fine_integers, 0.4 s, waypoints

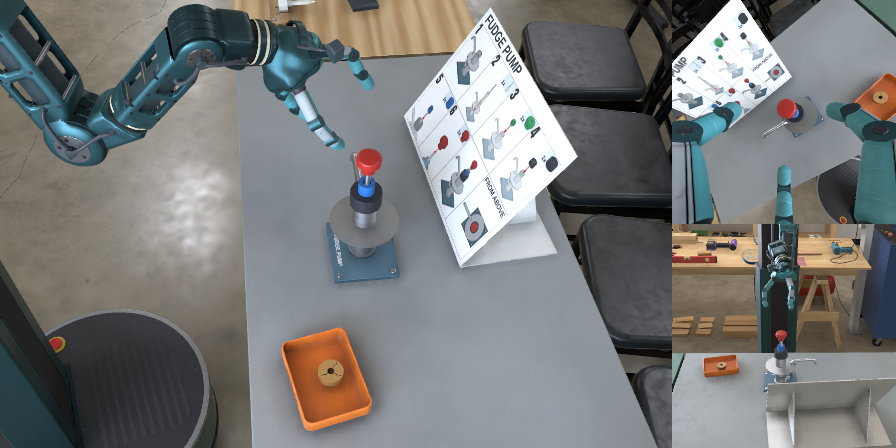R 534 -169 1141, 53 -20 -82, -84 -21 -49, 109, tips 0 -63 152, 54 31 152, -54 31 152. Base. Camera 231 -889 1817, 25 59 -77, 93 -37 2
53350,-16911,114101,-21445,18288,-8210,10905,0,-6327,15232,5439,3140,15205,-5404,3120,15201,0,0,0

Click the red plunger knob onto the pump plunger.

51088,-16112,115966,-19983,16996,-11270,10968,0,-6373,15220,5485,3143,15202,-5448,3122,15198,4,0,1
